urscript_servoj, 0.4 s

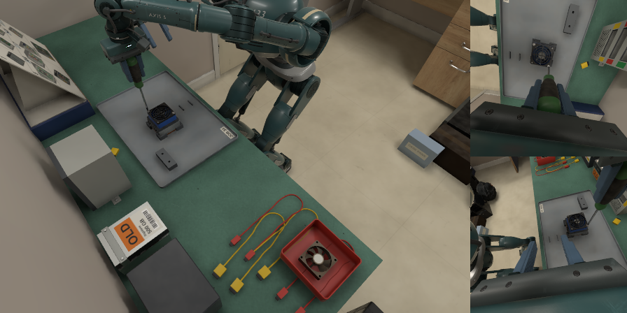R joints 112 52 -89 107 -46 65 -36, 415 -80 231, 0 71 -71, 100 0 1, 48. L joints 119 -4 -109 38 124 -100 129, 558 8 225, 1 -1 -100, 100 -3 1, 29. Torso joints 249. Base. Camera 774 722 778, -37 -44 -82, -76 65 -1
servoj([1.9554, 0.9081, -1.5521, 1.8643, -0.8099, 1.1428, -0.6251]) # right
rq_move(143) # right
servoj([2.0776, -0.0726, -1.9061, 0.6676, 2.1626, -1.7392, 2.2534]) # left
rq_move(188) # left
set_torso([0.249])
set_base([0.000, 0.000, 0.0000])

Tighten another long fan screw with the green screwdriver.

servoj([1.9550, 0.9074, -1.5522, 1.8622, -0.8092, 1.1437, -0.6263]) # right
servoj([2.0738, -0.0664, -1.9223, 0.6905, 2.1759, -1.7202, 2.1319]) # left
rq_move(254) # left
